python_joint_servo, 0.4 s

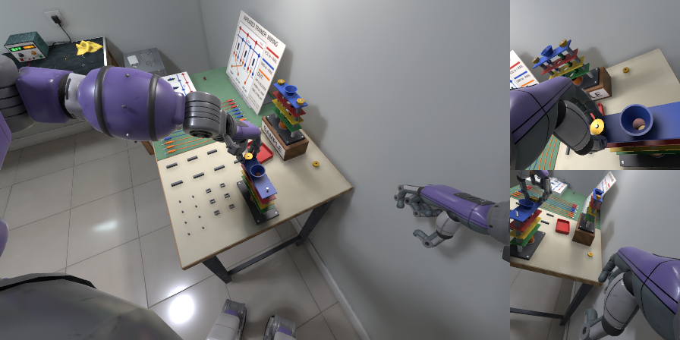R joints 26 93 -39 133 67 -32 28, 327 -247 202, -7 16 -98, 91 42 0, 30, tips 16 16 107, 16 78 108, 6 44 74, -10 40 66. L joints 93 55 -106 119 43 -48 56, 436 138 167, -1 1 -100, -90 44 2, 27, tips 15 -26 125, 23 -67 126, 6 -68 125, -10 -40 64. Torso joints 523. Base. Camera 93 20 606, 56 16 -82, 27 -96 0
right.servo_j([0.449, 1.615, -0.686, 2.324, 1.161, -0.567, 0.490])
right.gripper.move(0.030)
right.move_thumb(0.016, 0.016, 0.107)
right.move_index(0.016, 0.078, 0.108)
right.move_middle(0.006, 0.044, 0.074)
right.move_ring(-0.010, 0.040, 0.066)
left.servo_j([1.618, 0.968, -1.843, 2.071, 0.757, -0.840, 0.980])
left.gripper.move(0.027)
left.move_thumb(0.015, -0.026, 0.125)
left.move_index(0.023, -0.067, 0.126)
left.move_middle(0.006, -0.068, 0.125)
left.move_ring(-0.010, -0.040, 0.064)
torso.move(0.523)
base.move(0.000, 0.000, 0.000)

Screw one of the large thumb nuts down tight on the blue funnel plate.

right.servo_j([0.452, 1.622, -0.684, 2.328, 1.162, -0.564, 0.494])
right.move_thumb(0.015, 0.016, 0.107)
left.servo_j([1.497, 0.742, -1.709, 2.096, 0.597, -1.571, 1.856])
left.gripper.move(0.026)
left.move_ring(-0.009, -0.040, 0.066)
torso.move(0.522)
